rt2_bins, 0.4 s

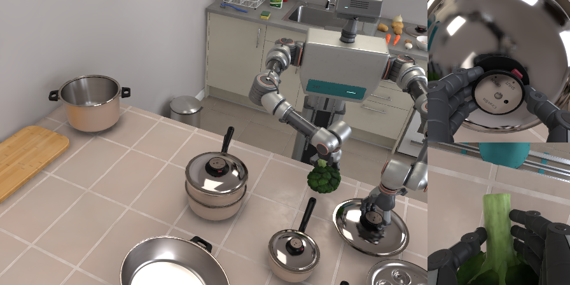R 514 -16 110, -26 -3 -96, -11 99 0, 28, tips 0 -23 144, 23 22 146, 0 23 146, -23 23 147. L 725 178 92, 0 0 -100, 88 47 0, 56, tips 0 38 144, 23 -28 146, 0 -35 147, -23 -29 146. Base. Camera 1787 -228 1182, -76 -15 -63, -23 97 5

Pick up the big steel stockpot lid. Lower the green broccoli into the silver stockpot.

0 138 115 202 128 122 128 227 128 128 128 128 128 128 128 128 128 128 127 127 128 129 199 128 128 128 172 128 128 128 128 128 128 128 128 128 128 128 128 128 128 128
